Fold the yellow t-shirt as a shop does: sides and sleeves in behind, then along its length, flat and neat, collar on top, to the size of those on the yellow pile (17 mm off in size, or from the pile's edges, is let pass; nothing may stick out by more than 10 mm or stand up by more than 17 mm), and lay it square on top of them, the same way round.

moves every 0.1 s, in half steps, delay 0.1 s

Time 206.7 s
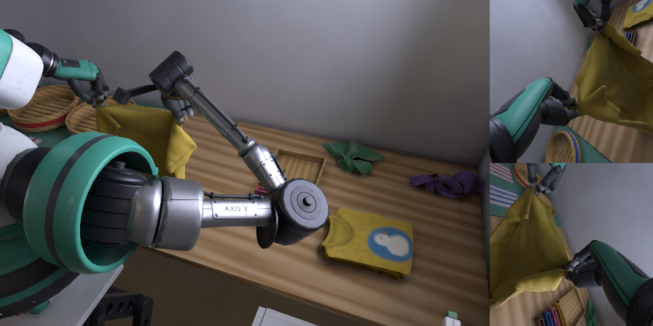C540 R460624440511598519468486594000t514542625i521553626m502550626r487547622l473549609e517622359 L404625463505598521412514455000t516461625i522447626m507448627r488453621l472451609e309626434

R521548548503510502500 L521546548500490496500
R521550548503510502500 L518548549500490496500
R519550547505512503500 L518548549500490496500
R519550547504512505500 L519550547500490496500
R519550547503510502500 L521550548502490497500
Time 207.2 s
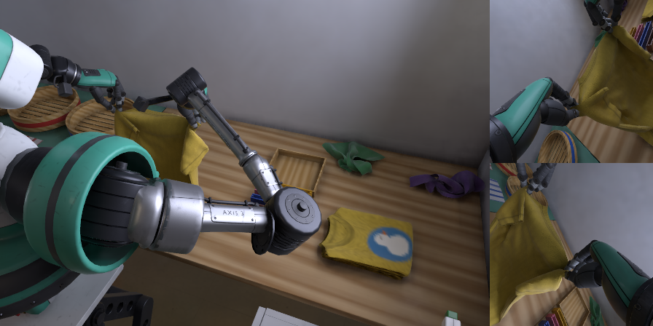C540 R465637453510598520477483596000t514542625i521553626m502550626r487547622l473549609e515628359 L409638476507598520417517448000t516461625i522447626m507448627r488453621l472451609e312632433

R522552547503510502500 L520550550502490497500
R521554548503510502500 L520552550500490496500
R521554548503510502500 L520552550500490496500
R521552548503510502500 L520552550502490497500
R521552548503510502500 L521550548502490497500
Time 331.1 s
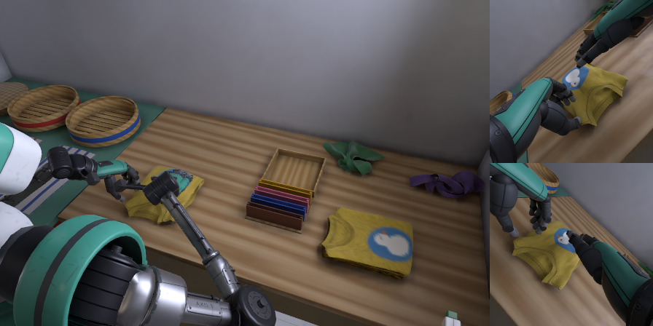C540 R442692434489599512505489599035t569592582i525637604m504648607r483640604l461621588e495673339 L410692447516599502437511423033t515477624i521429626m504429625r487429621l472427609e315681398

Rt451411537i497475516m500466515r504473514l508490510
Rt442432518i498483509r503479508l509488510
Rt458462502i499491504m500486503r501489503l506492506
Rt483484497l503495504
Rt493499499i500498501r500498501
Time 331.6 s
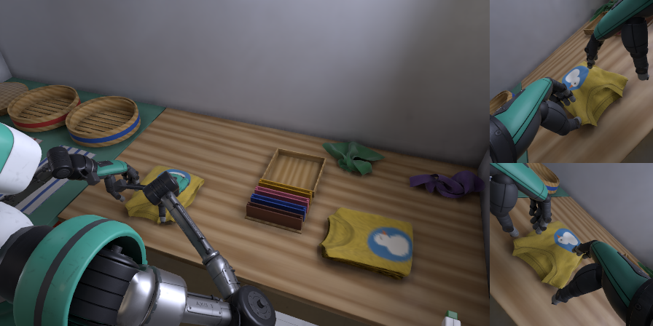C540 R442692434489599512505489599096t518490624i521606624m504607625r487608621l471606601e495673339 L410692447516599502437511423033t515477624i521429626m504429625r487429621l472427609e315681398

R500502500t497508500i500494501m500493500r500493500l501494503 L500502500
R500504500t498514501i500488502m500488501r500488500l501491505 L500504500
R500506500t500514501i500488501m499487501r500488500l500490505 L500506500
R500504500t500513500m499488500r500488500l500489504 L500506500
R500504500t500511500i500498498m500489500r500488500l500489502 L500504500
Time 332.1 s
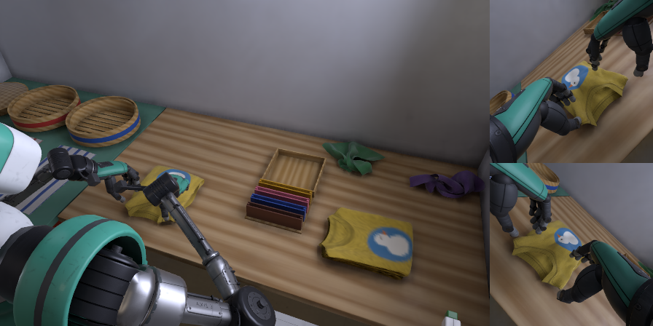C540 R442693434489599512505489599074t515504625i521592627m504594626r487594622l472594608e495673339 L410693447516599501437511423033t515477624i521429626m504429625r487429621l472427609e314681398

R500506500t500511500i500494499m500488500r500488500l500489501 L500504500
R500506500t500511500i500490500m500488500r500488500l500489500 L500506500
R500504500t500509500i500490500m500488500r500488500l500490500 L500506500
R500504500t500507500i500489500m500494500r500495500l500496500 L500504500
R500506500497500501500t500502500i500489500m500494500r500495500l500497500 L500504500497500501500
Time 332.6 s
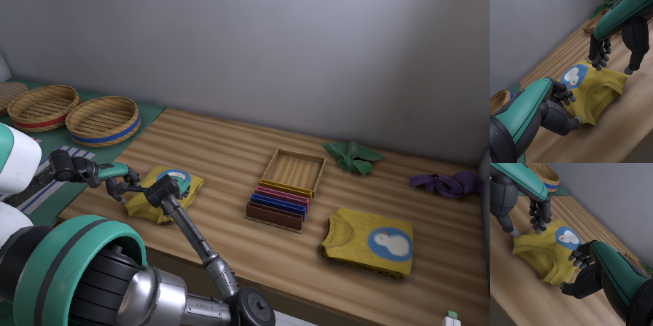C540 R443694435489599512505489599041t515521625i521580626m504574626r487575622l472575609e494674338 L410694447515599501437511423033t515477624i521429626m504429625r487429621l472427609e314682397

R500506500t500499500i500500499m500498500r500497500 L500504500
R500504500t501509498i500497499m500495499 L500504500
R500504500t500501500i500496500m500499500 L500506500
R500504500t500506499i500493500m500498500 L500506500
R500506500t501512497i500491499m500497499 L500504500
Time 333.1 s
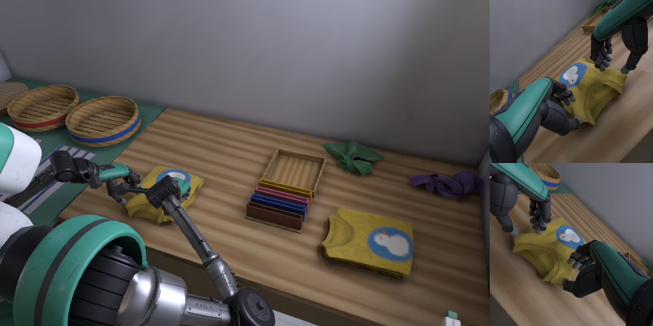C540 R443696435489599510505490599031t516525624i521572625m504570625r487572622l472574609e494674338 L410696447515599500437510423033t515477624i521429626m504429625r487429621l472427609e314682397

R500506500t500497500i500499500m500501500 L500504500
R500504500i500502500 L500506500
R500504500t499491502 L500506500
R500506500 L500506500
R500506500 L500504500
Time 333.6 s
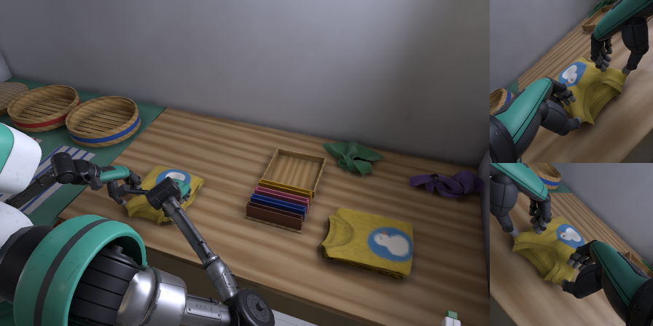C540 R443697435489599510505490599032t515523624i521570625m504571625r487572622l472574609e494674338 L410697447515599500437510423033t515477624i521429626m504429625r487429621l472427609e314682397

R500506500 L500506500
R500508500 L500510500
R500512500 L500514500
R500516500 L500514500
R500518500 L500516500
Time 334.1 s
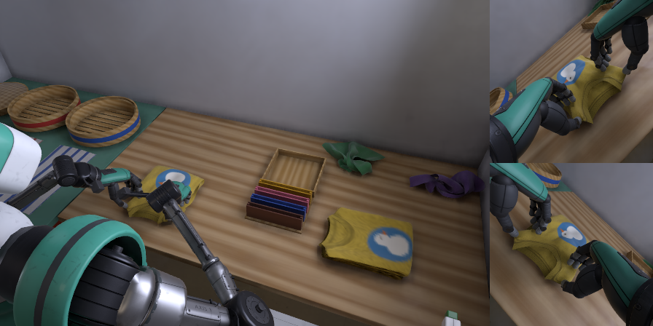C540 R443700435489599510505490599033t515523624i521570625m504571625r487572622l472574609e494674337 L410700447515599500437510423033t515477624i521429626m504429625r487429621l472427609e314682396

R500516500 L500516500
R500516500 L500516500
R500514500 L500514500
R500510500 L500510500
hold
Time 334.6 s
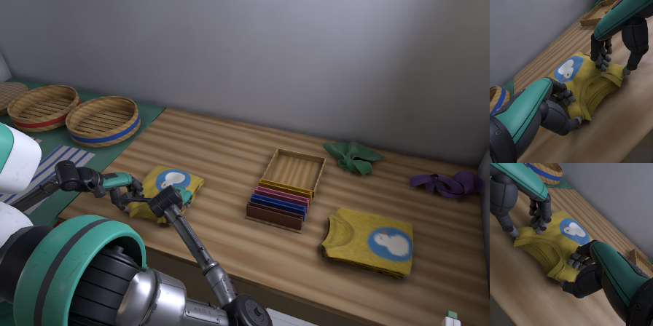C540 R443704435489599510505490599033t515523624i521570625m504571625r487572622l472574609e493675335 L410704447515599500437510423033t515477624i521429626m504429625r487429621l472427609e313683394

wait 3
L500500500
R500502500 L500502500
R500504500 L500504500
R498504499 L500506500
hold
R500504500 L500504500
